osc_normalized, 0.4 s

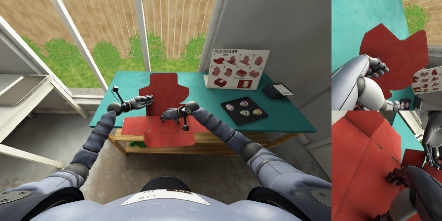R 507 -30 816, 18 -1 -98, 16 99 2, 86, tips 15 -5 124, 21 96 126, 4 96 125, -12 96 122, -28 97 106. L 605 91 953, 26 -96 8, -71 -13 69, 67, tips 15 -6 124, 21 -88 126, 4 -88 125, -12 -88 122, -27 -90 109. Base. Head 0 53. Camera 119 -1 1449, 61 0 -79, 0 -100 0

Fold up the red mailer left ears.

[0.000, 0.000, 0.000, 0.000, 0.000, 0.000, -0.48, -0.001, -0.008, 0.000, 0.000, 0.000, 0.000, 0.000, 0.000, 0.000, 0.000, 0.000, 0.000, 0.000, 0.000, 0.000, -0.320, -0.012, 0.008, -0.014, -0.551, 0.018, -0.41, 0.000, 0.000, 0.000, 0.000, 0.000, 0.000, 0.000, 0.000, 0.000, 0.000, 0.000, 0.000, 0.000, 0.000, 0.000, 0.000, 0.000, 0.000, 0.000, 0.000]
